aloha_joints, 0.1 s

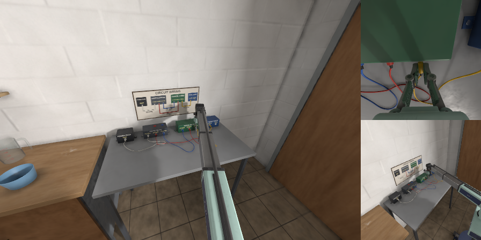R joints 19 97 224 232 1 -95 -19, 918 -292 882, 3 0 -100, 0 -100 0, 10. Torso joints 503. Base. Camera 42 144 1519, 84 -25 -49, -29 -96 0
[0.327, 1.698, 0.224, 0.232, 0.012, -1.666, -0.323, 0.11, 0.503, 0.000, 0.000, 0.000]

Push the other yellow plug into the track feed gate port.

[0.327, 1.698, 0.227, 0.234, 0.012, -1.666, -0.323, 0.00, 0.503, 0.000, 0.000, 0.000]
